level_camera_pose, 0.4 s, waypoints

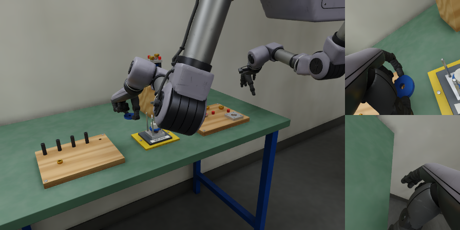R 370 420 1282, 20 97 10, -17 -7 98, 96, tips 15 -12 123, 26 105 124, 5 106 125, -16 106 122, -40 102 103. L -169 393 897, -1 100 1, 71 2 -70, 24, tips 15 -20 108, 23 -73 109, 5 -45 63, -12 -43 56, -28 -40 51. Base. Camera 1365, -1 40 92, 100 3 0
R592605571520597510483493598096t500500500i500500500m500500500r500500500l500500500 L458598474499600501571502430024t500500500i500500500m500500500r500500500l500500500 B500500500

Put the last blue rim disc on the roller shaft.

L473597488499600501553501415009t502495499i499505499m500500501r500501501l500500501
